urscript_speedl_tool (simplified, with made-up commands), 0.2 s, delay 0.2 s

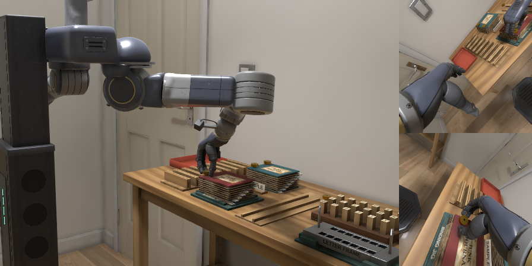R 33 369 1367, 0 100 0, -51 0 86, 28, tips 15 25 124, 23 68 125, 7 69 125, -10 41 65, -22 39 59. L -266 184 1585, -10 99 -7, -92 -12 -37, 96, tips 15 12 123, 21 -106 124, 4 -106 125, -13 -107 122, -28 -104 102. Base. Camera 443, 0 18 98, 100 -2 0

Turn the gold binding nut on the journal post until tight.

right: speedl(in_tool([-0.001, 0.002, 0.002, -0.01, 0.00, -2.02]), a=5)
right: rq_move(181)
right: set_thumb([0.000, 0.000, 0.000])
right: set_index([0.000, 0.000, 0.000])
right: set_middle([0.000, 0.000, 0.000])
right: set_ring([0.000, 0.000, 0.000])
right: set_little([0.000, 0.000, 0.000])
left: speedl(in_tool([-0.002, 0.000, 0.001, 0.00, 0.00, 0.00]), a=5)
left: rq_move(0)
left: set_thumb([0.000, 0.000, 0.000])
left: set_index([0.000, 0.000, 0.000])
left: set_middle([0.000, 0.000, 0.000])
left: set_ring([0.000, 0.000, 0.000])
left: set_little([0.000, 0.000, 0.000])
set_base([0.000, 0.000, 0.00])
